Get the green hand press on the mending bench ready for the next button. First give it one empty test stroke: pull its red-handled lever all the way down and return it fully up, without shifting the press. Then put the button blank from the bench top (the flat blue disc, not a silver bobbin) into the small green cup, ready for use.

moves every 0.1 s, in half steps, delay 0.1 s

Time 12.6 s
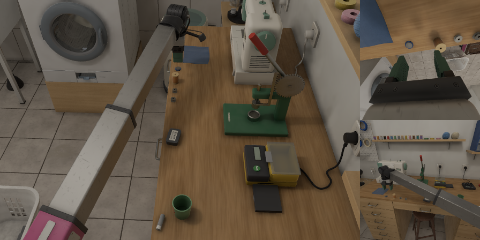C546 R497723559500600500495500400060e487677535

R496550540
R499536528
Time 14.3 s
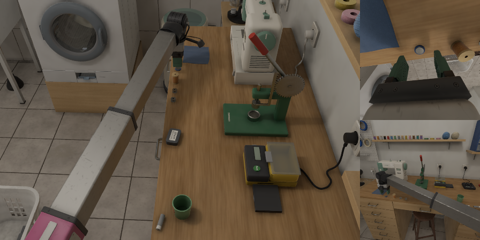C546 R497733567500600500495500400060e487689544

R500554502
R498534502
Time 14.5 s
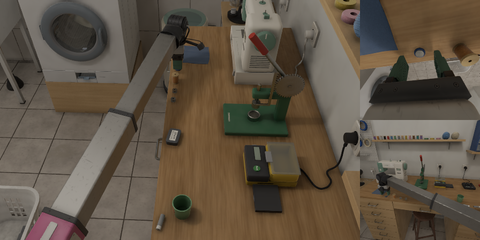C546 R497738567500600500495500400060e487693544

R498516500
hold
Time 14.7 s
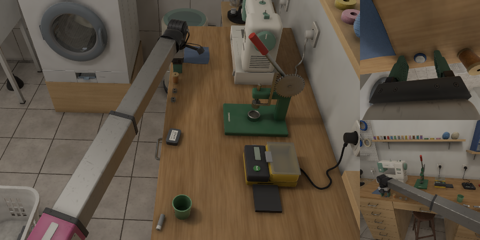C546 R497742567500600500495500400060e487697544

hold
hold
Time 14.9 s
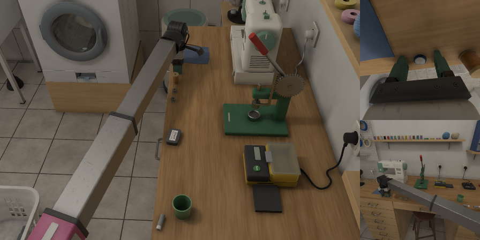C546 R497743567500600500495500400060e487698544

R500496500500500502461
hold
R500498500500500500500
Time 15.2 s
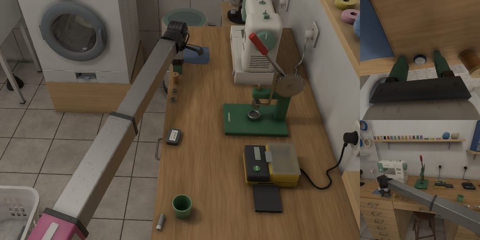C546 R497743567500600500495500400060e487698544

R498498500
hold
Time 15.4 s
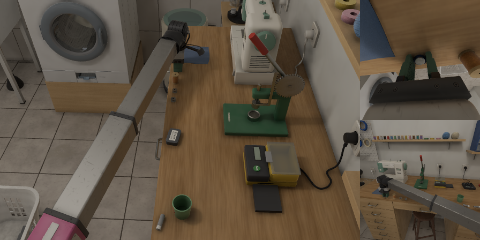C546 R497743567500600500495500400028e488698544

hold
hold
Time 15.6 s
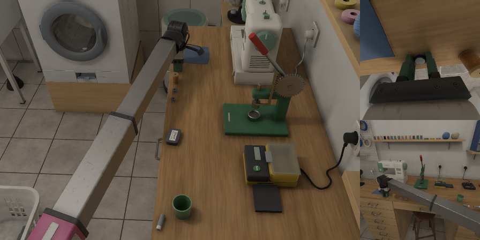C546 R497743567500600500495500400028e487698544

R500498500500500500490
hold
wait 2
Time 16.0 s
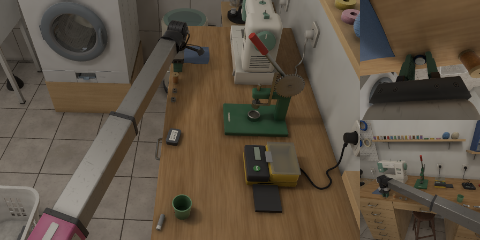C546 R497743567500600500495500400027e488698544

hold
R498470494502500500500
R499440486504500498500
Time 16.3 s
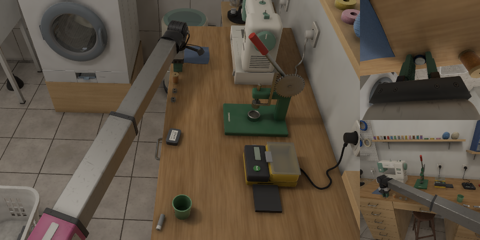C546 R497743567500600500495500400027e488698544

R499414468506500498500
R502410450506500496500
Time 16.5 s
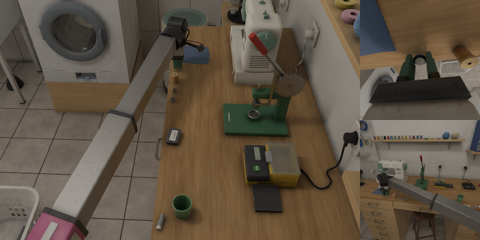C546 R497735565500600502495502400027e487692542

R503418424506500496500
R502440406504500496500
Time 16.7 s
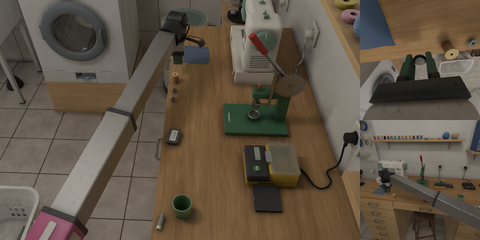C546 R497726559502600504495504400027e487684536

R501466392504500498500
R503486386504500498500
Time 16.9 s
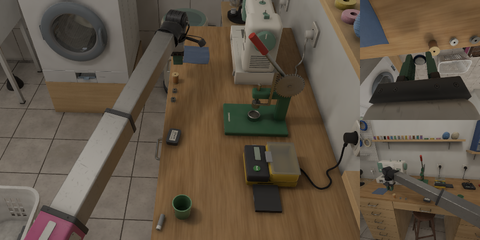C546 R497721549503600506495506400027e486679527

R503496382504500498500
R503496382504500498500
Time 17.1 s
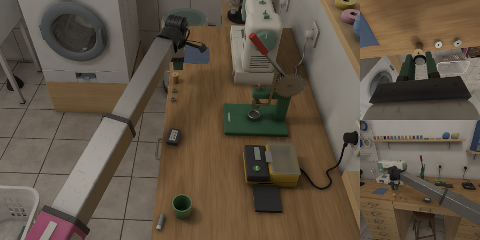C546 R498720537503600508495508400027e486678514

R501498382504500498500
R503498382502500498500
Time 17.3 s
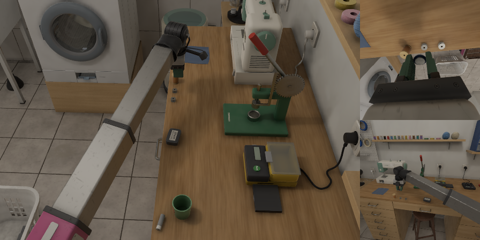C546 R498720525504599509495510401027e486678502

R503498382
R501498382500500498500
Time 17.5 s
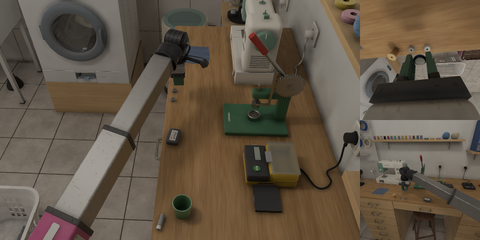C546 R498720513504599510495510401027e485678489

R501498382
R503498382500500498500
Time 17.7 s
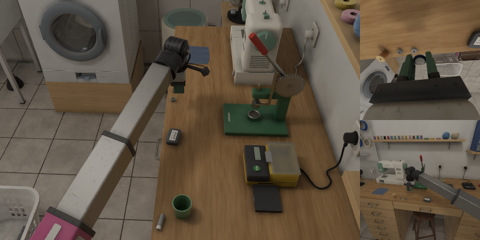C546 R499720501505599511495511401027e485678478

R503498382
R503498382
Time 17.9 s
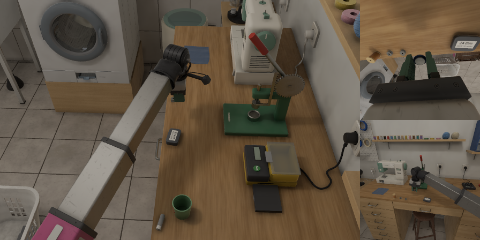C546 R499720489505599511495511401027e485678466

R501500382
R501500382
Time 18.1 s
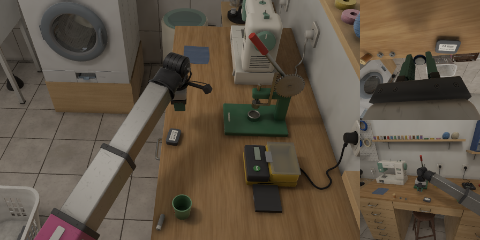C546 R499720477505599511495511401027e484679454

R503498380498500498500
R501496382
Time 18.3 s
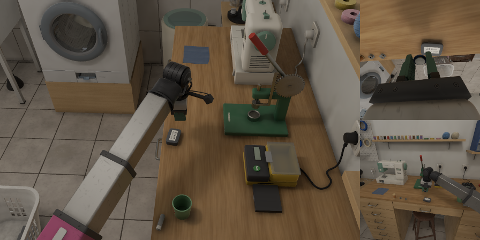C546 R500720465505599511495511401027e484679442

R503498382496500500500
R501500382
